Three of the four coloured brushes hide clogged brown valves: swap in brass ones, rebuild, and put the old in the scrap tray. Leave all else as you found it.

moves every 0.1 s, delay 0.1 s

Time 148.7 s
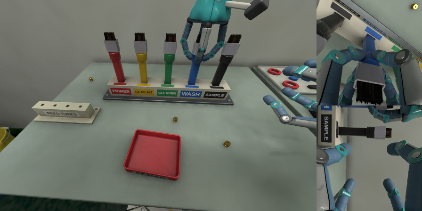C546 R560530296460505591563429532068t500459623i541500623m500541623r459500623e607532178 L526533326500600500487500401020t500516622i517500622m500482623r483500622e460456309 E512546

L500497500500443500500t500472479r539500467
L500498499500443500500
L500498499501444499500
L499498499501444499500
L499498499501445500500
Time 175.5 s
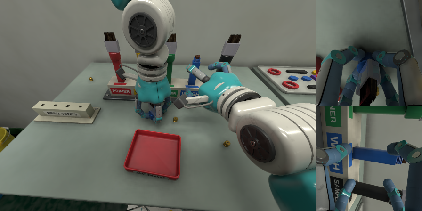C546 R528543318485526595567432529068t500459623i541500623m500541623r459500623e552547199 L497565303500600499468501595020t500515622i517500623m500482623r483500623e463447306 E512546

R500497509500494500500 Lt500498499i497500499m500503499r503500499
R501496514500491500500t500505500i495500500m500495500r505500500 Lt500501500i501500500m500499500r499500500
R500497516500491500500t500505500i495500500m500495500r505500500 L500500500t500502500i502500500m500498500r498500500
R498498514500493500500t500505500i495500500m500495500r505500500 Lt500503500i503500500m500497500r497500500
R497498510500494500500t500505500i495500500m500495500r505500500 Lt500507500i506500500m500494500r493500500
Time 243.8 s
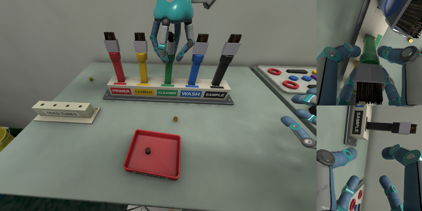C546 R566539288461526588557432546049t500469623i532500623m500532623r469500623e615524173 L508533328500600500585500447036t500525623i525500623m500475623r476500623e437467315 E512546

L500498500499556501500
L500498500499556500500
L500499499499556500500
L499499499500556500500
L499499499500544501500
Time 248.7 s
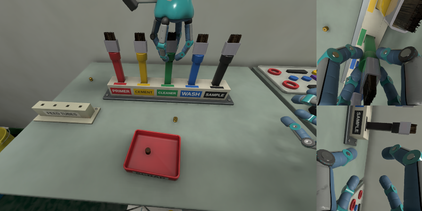C546 R566539288461526588557432546049t500469623i532500623m500532623r469500623e615524173 L508532328500600500412500548030t500522622i522500623m500478622r479500623e438467315 E512546

L499499500500544500500i502500500
L499499499499554500500t500502500
L500499499499556500500t500501501m500499501
L500499500500555500500
L500499500500555500500
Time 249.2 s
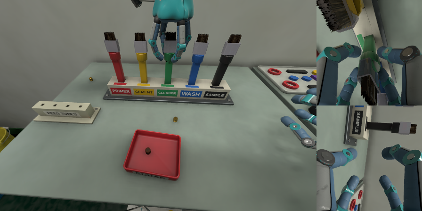C546 R566539288461526588557432546049t500469623i532500623m500532623r469500623e615524173 L508532328500600500469500595035t500524622i524500623m500476623r476500623e437467315 E512546

L500498499500556501500
L500498499500557501500
L500499499500556500500
L499499500499556500500
L499499500499555501500
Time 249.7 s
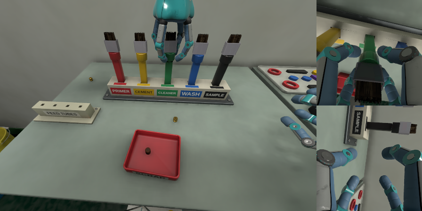C546 R566539288461526588557432546049t500469623i532500623m500532623r469500623e615524173 L508532328500600500567500574036t500525623i525500623m500475623r476500623e437467315 E512546

L500498499500556501500
L500498499500556500500
L500499500499556500500
L500499500499556500500
L500499499500555500500
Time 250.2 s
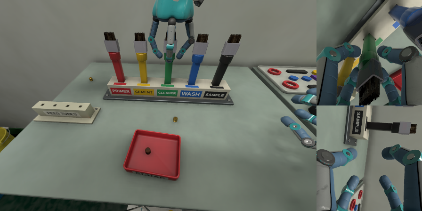C546 R566539288461526588557432546049t500469623i532500623m500532623r469500623e615524173 L508532328500600500598500480036t500525623i525500623m500475623r476500623e437467315 E512546

L500499499500555500500
L499499499500555501500
L500499500499556501500
L500498500499557501500
L500498499500555500500
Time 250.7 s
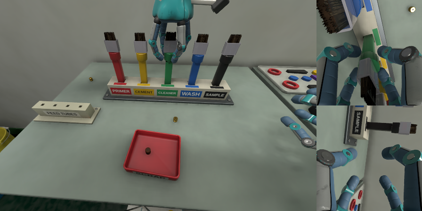C546 R566539288461526588557432546049t500469623i532500623m500532623r469500623e615524173 L508532328500600500532500405036t500525623i525500623m500475623r476500623e437467315 E512546

L500498499500556500500
L500499499499556501500
L500499500499552501500
L500499500500532500500
L500499499500512500500
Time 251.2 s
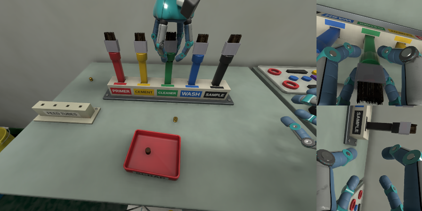C546 R566539288461526588557432546049t500469623i532500623m500532623r469500623e615524173 L508532328500600500436500423036t500525623i525500623m500475623r476500623e437467315 E512546

hold
hold
L500498500500499500500t500496500i496500500m500505500r503500500
L499498500500498500500t500495500m500506500r504500500
L499499499500497500500t500495500i496500500r504500500
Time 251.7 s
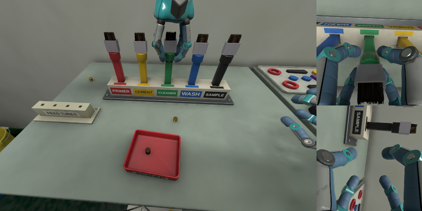C546 R566539288461526588557432546049t500469623i532500623m500532623r469500623e615524173 L508532328500600500428500430034t500524623i524500623m500476624r476500623e438467315 E512546

L500499499500493500500t500495500i495500500m500506499r504500500
L500499500501474499500t500495500m500506499r504500500
L500498500501455499500t500500499i495500500m500501499r504500500
L500499499500446500500t500493497i492500497m500510496r508500497
L500499499500445500500t500481489i475500485m500527484r524500485
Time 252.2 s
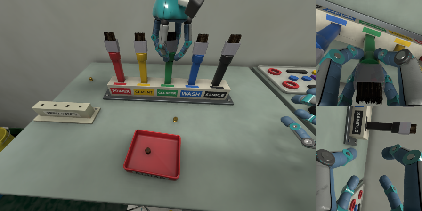C546 R566539288461526588557432546049t500469623i532500623m500532623r469500623e615524173 L508532328500600500460500408025t500519624i519500624m500481624r480500623e437467315 E512546

L500499499501445499500t500471481i463500470m500539469r537500471
L500498499501444499500t500469477i461500465m500541463r539500466
L500498499501444500500t500470478i461500467m500540464r538500468
L500498500501444500500m500540465
L500498500501444499500i462500468
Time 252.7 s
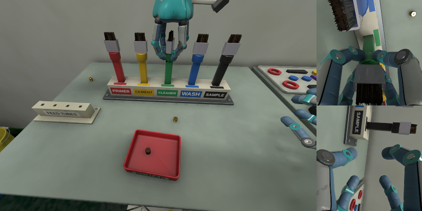C546 R566539288461526588557432546049t500469623i532500623m500532623r469500623e615524173 L508532328500600500558500419020t500517622i517500622m500483623r483500622e437467315 E512546

L499498500501444499500t500471479
L499498499500444500500e501497500
L500498499500444500500
L500498499501444500500
L500498499501444499500
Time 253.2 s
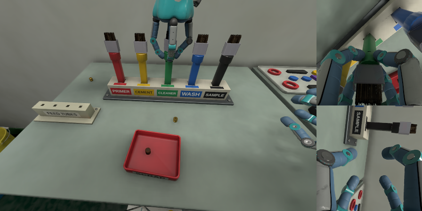C546 R566539288461526588557432546049t500469623i532500623m500532623r469500623e615524173 L508532328500600500600500509020t500517622i517500622m500483623r483500622e437467315 E512546

L500498499501444499500
L500498499501444500500
L499498499501444500500
L499498500500444500500
L500498500500444500500
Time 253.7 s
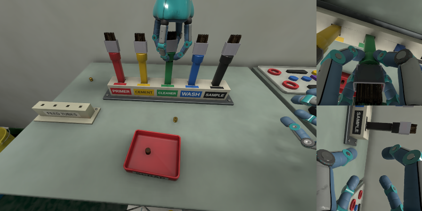C546 R566539288461526588557432546049t500469623i532500623m500532623r469500623e615524173 L508532328500600500543500590020t500517622i517500622m500483623r483500622e437467315 E512546

L500498499501443500500
L500498499501443500500
L500498499501444499500
L500498499501445499500
L500499499500448500500
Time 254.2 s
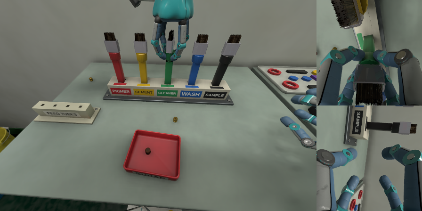C546 R566539288461526588557432546049t500469623i532500623m500532623r469500623e615524173 L508532328500600500443500582020t500517622i517500622m500483623r483500622e437467315 E512546

L500499500500467500500
hold
L499498499
hold
hold
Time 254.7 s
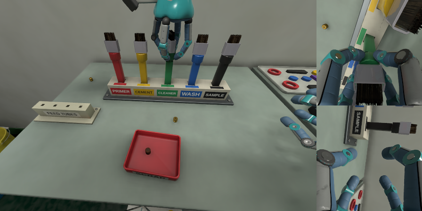C546 R566539288461526588557432546049t500469623i532500623m500532623r469500623e615524173 L508532328500600500410500545020t500517622i517500622m500483623r483500622e437467315 E512546

Lt500477485i469500478m500533476r531500478
Lt500492496i488500494m500513494r512500494
Lt500501500i501500500m500499500r499500500
Lt500502500i502500500m500498500r498500500
Lt500503500i502500500m500497500r497500500
Lt500503500i503500500m500497500r497500500
Lt500503500m500497500r497500500
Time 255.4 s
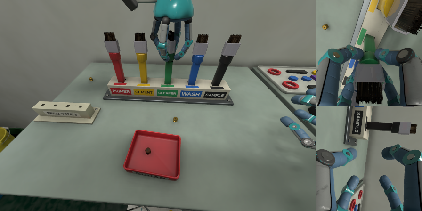C546 R566539288461526588557432546049t500469623i532500623m500532623r469500623e615524173 L508532328500600500411500545027t500520623i520500623m500480623r479500622e437467315 E512546

Lm500497500r498500500
Lt500502500i502500500
Lt500502500i502500500m500498500r499500500
L500499499500504500500r498500501
L500499499500523500500i502500500
L500499499500544500500
L500499500499554501500
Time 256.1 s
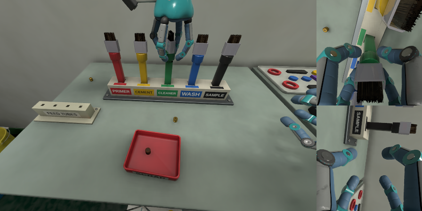C546 R566539288461526588557432546049t500469623i532500623m500532623r469500623e615524173 L508532328500600500418500557035t500524623i524500623m500476623r476500623e437467315 E512546

L500499500499555501500
L500499499500555500500
L500499499500556500500
L499499500500556501500
L500498500499556501500
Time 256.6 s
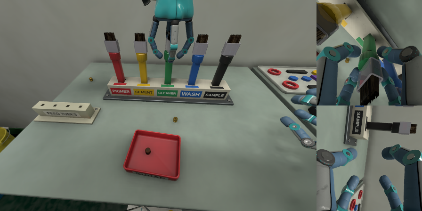C546 R566539288461526588557432546049t500469623i532500623m500532623r469500623e615524173 L508532328500600500506500600035t500524623i525500623m500476623r475500623e437467315 E512546

L500498499499556500500
L500499499499556500500
L499499499500555500500
L500499499500555500500
L500499500500555500500
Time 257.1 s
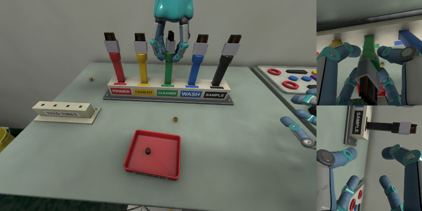C546 R566539288461526588557432546049t500469623i532500623m500532623r469500623e615524173 L508532328500600500589500545035t500524623i525500623m500476623r475500623e437467315 E512546

L500499500499556501500
L500498500499557501500
L500498499500556500500
L500499499500555500500
L499499499499556501500
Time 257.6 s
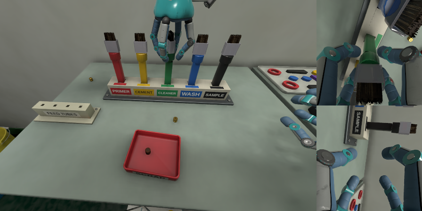C546 R566539288461526588557432546049t500469623i532500623m500532623r469500623e615524173 L508532328500600500584500446035t500524623i525500623m500476623r475500623e437467315 E512546

L500499499499556501500
L500498500500556500500
L500499500500556500500
L500499499499552500500
L500499499499532501500
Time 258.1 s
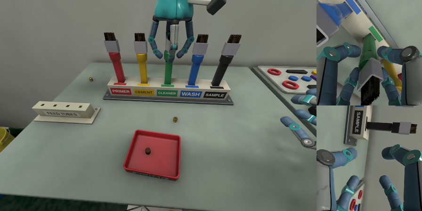C546 R566539288461526588557432546049t500469623i532500623m500532623r469500623e615524173 L508532328500600501495501400035t500524623i525500623m500476623r475500623e437467315 E512546

L500498500500511500500
hold
L499499499500500500500
Lt500497500i497500500m500504500r504500500
L500499499500499500500t500496500i496500500m500505500r505500500
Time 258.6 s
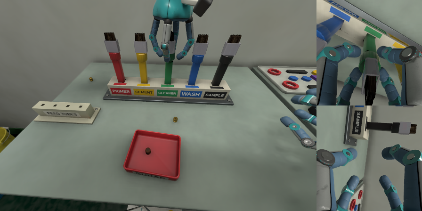C546 R566539288461526588557432546049t500469623i532500623m500532623r469500623e615524173 L508532328500600500467500406035t500524623i525500623m500476623r475500623e437467315 E512546

L500499500500498500500t500496500m500505500r505500500
L500498500500497500500t500496501i496500501m500505500r506500500
L500498499500493500500t500496500i496500500m500505500r505500500
L500498499501475500500t500501500i495500500m500501500r506500500
L500499499501456500500t500501499i494500499r501500499
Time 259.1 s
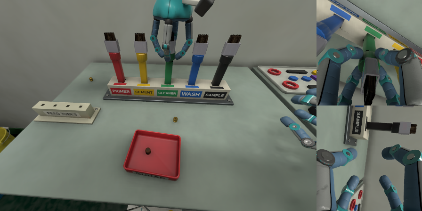C546 R566539288461526588557432546049t500469623i532500623m500532623r469500623e615524173 L508532328500600500473500404026t500520624i520500623m500480624r481500624e437467315 E512546

L500499499501446499500t500491497i490500496m500512495r511500495
L500499499500444499500t500479490i473500484m500529483r528500482
L499499500500444499500t500471482i463500471m500539470r539500469
L500499500501445500500t500474482i465500472m500537471r537500471
L500498499501445500500t500477486i469500478m500532477r532500477
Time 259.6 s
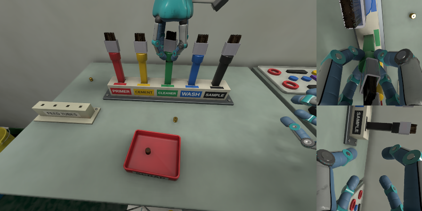C546 R566539288461526588557432546049t500469623i532500623m500532623r469500623e615524173 L508532328500600500562500421021t500518623i517500623m500483623r483500623e437467315 E512546

L500498499501444500500t500478487
L500498500501444499500i470500479e499496500
L500498500501444499500
L500498499501444499500
L500498499500445500500
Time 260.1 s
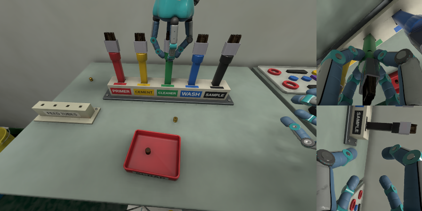C546 R566539288461526588557432546049t500469623i532500623m500532623r469500623e615524173 L508532328500600500599500514021t500517623i517500623m500483623r483500623e437466315 E512546

L500498499500444500500
L500498499501444500500
L499498499501444500500
L499498500501444499500
L500498500501444499500
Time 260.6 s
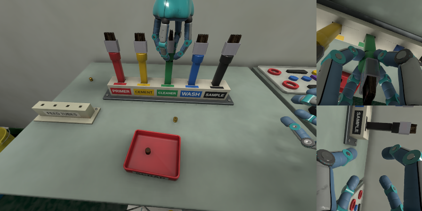C546 R566539288461526588557432546049t500469623i532500623m500532623r469500623e615524173 L508532328500600500538500592021t500517623i517500623m500483623r483500623e437466315 E512546

L500498499501444500500
L500498499500444500500
L500499499500445500500t500477486
L499499499501444500500
L499498499501447500500i470499479
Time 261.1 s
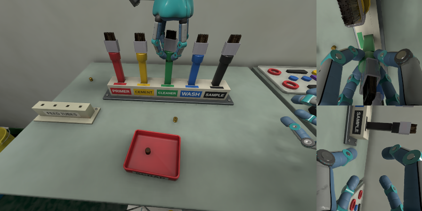C546 R566539288461526588557432546049t500469623i532500623m500532623r469500623e615524173 L508532328500600500440500580021t500517623i517500623m500483623r483500623e437466315 E512546

L500498500500464500500i470499479
L500498500500481500500
L500495499500493500500i470499479r532499477
L500490499i470499479r532499477
L500484499r532499478
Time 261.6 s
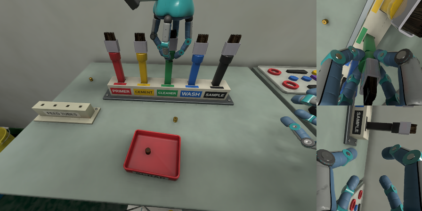C546 R566539288461526588557432546049t500469623i532500623m500532623r469500623e615524173 L508531328500600500406500534021t500517623i517500623m500483623r483500623e437466315 E512546

L500480499i470499480r532499478
L500479500
L500481499
L499488499
hold
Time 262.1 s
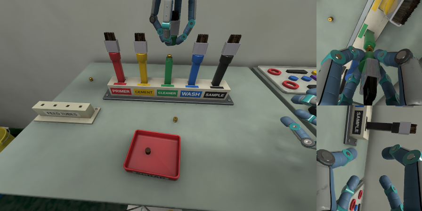C546 R566539288461526588557432546049t500469623i532500623m500532623r469500623e615524173 L508522328500600500406500534021t500517623i517500623m500483623r483500623e437461315 E512546

hold
hold
L500507500500506500500
L500515500500512500500
L500518500500513500500
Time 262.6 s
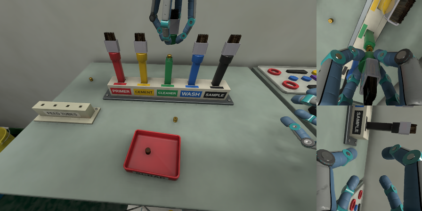C546 R566539288461526588557432546049t500469623i532500623m500532623r469500623e615524173 L508523328500600500408500540021t500517623i517500623m500483623r483500623e437461315 E512546

L500517500500511500500
L499514500500506500500
L499509500i470499480r532499478
L500507499i470499480r532499478
L500506499500504500500i470499480r532499478
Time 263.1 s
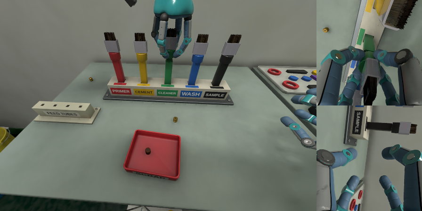C546 R566539288461526588557432546049t500469623i532500623m500532623r469500623e615524173 L508531328500600500414500551021t500517623i517500623m500483623r483500623e437466315 E512546

L500503499500523500500i470499480r532499478
L499502499500544500500t500474483i467499476m500535474r535499474
L499502500499554501500t500472480i464499471m500538469r538499469
L499502500499556501500t500470477i461499467m500540464r541499464
L500502499500556501500i461499467r540499464
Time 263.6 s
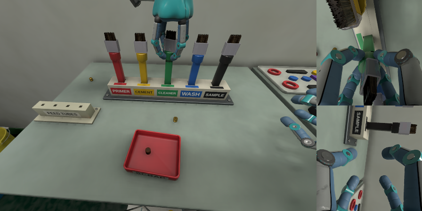C546 R566539288461526588557432546049t500469623i532500623m500532623r469500623e615524173 L508532328500600500462500593021t500517622i517500622m500483623r483500623e437467315 E512546

L499502499500556501500i461499467r540499464
L499502499499557501500i461499467m500540465r540499465
L499502500499557501500i461499467r540499465
L499502500499557500500i461499467r540499465
L499502500500556500500i461499467r540499465
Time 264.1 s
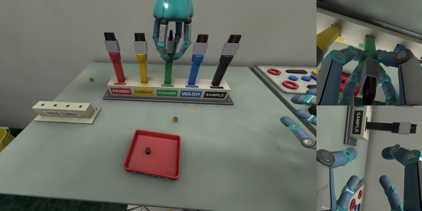C546 R566539288461526588557432546049t500469623i532500623m500532623r469500623e615524173 L508532328500600500561500579021t500517622i517500622m500483623r483500623e437467315 E512546

L499502499500556501500i461499467r540499465
L499502499500556501500i461499467r540499465
L500502500499557501500i461499467r540499465
L499502500499557501500i461498467r540499466
L499502499500556501500i461498467m501540465r540498466
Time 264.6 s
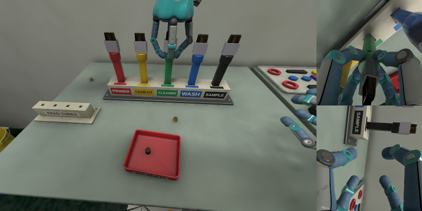C546 R566539288461526588557432546049t500469623i532500623m500532623r469500623e615524174 L508532328500600500599500487021t500517622i517500622m500483623r483500623e437467315 E512546

L499502499500557500500i461498467m501540465r540498466
L499502500499556500500i461498467m501540465r540498466
L499502500499556501500i461498467m501540465r540498466
L500502500500556501500i461498467m501540465r540498466
L500502499500556501500i461498468m501540465r540498466
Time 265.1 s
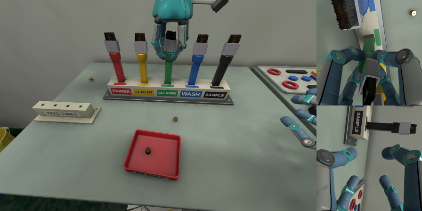C546 R566539288461526588557432546049t500469623i532500623m500532623r469500623e615524173 L508532328500600500539500408020t500517622i517500622m500483623r483500623e437467315 E512546

L499502499499556501500i461498468m501540465r540498466
L499502500499556501500i461498467m501540465r540498466
L499502500499557501500i461498467m501540465r540498466
L499502499500552500500i461498468m501540465r540498466
L499502499500533500500i461498468m501540465r540498466
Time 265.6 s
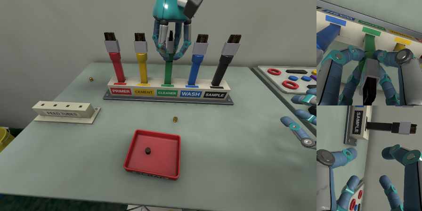C546 R566539288461526588557432546049t500469623i532500623m500532623r469500623e615524173 L508532328500600500440500420020t500517622i517500622m500483623r483500623e437467315 E512546

Li461498468m501540465r540498466
Li461498468m501540465r540498466
Li461498468m501540465r540498466
Lt500476485i468498478m501533476r533498477
Lt500491496i488499494m500513494r513499494
Lt500501500i501500500m500499500r499500500
Lt500502500i502500500m500498500r498500500
Lt500503500i503500500m500497500r497500500
Lt500504500i503500500m500497500r497500500
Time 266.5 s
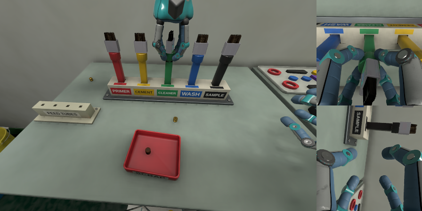C546 R566539288461526588557432546049t500469623i532500623m500532623r469500623e615524173 L508532328501600500426501433025t500519623i519500623m500481623r481500623e437467315 E512546

L500500500t500505500i505500500m500495500r494500500
Lt500503500r496500500
Lm500497500r497500500
L500498499
L500498499500497500500
